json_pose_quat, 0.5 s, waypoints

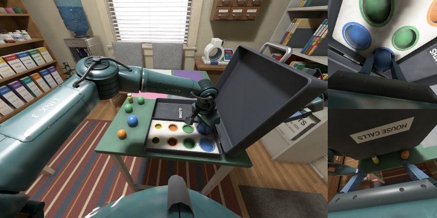R 479 -358 138, 1 77 -63, 100 -1 0, 110. L 459 -142 35, 12 -23 -97, 87 49 -1, 44. Base. Head 6 40. Camera 114 8 421, 76 7 -65, 10 -100 0
{"right": {"position": [0.479, -0.358, 0.138], "rotation": [0.302, -0.642, -0.635, -0.304], "gripper": 0.110}, "left": {"position": [0.459, -0.142, 0.035], "rotation": [0.112, 0.498, 0.857, -0.069], "gripper": 0.044}, "base": [0.000, 0.000, 0.000], "head": [0.098, 0.701]}

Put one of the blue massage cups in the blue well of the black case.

{"left": {"position": [0.459, -0.141, 0.037], "rotation": [0.111, 0.498, 0.857, -0.069], "gripper": 0.055}}
